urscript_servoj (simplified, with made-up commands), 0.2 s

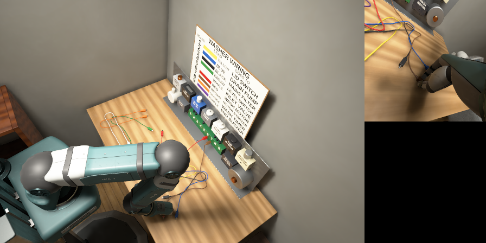R joints 38 74 133 -65 1, 322 -187 19, 1 1 -100, 77 -63 0, 1, tips 16 36 124, 16 60 125, 7 44 67. Torso joints 860. Base. Camera 110 -425 1134, 44 40 -80, 73 -68 7
servoj([0.6688, 1.2982, 2.3218, -1.1263, 0.0223])
rq_move(253)
set_thumb([0.016, 0.036, 0.124])
set_index([0.016, 0.060, 0.125])
set_middle([0.007, 0.044, 0.067])
set_torso([0.860])
set_base([0.000, 0.000, 0.0000])

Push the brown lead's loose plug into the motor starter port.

servoj([0.6509, 1.2958, 2.3160, -1.1211, -0.1177])
rq_move(255)
set_thumb([0.016, 0.040, 0.123])
set_index([0.016, 0.056, 0.124])
set_base([0.000, 0.000, -0.0001])
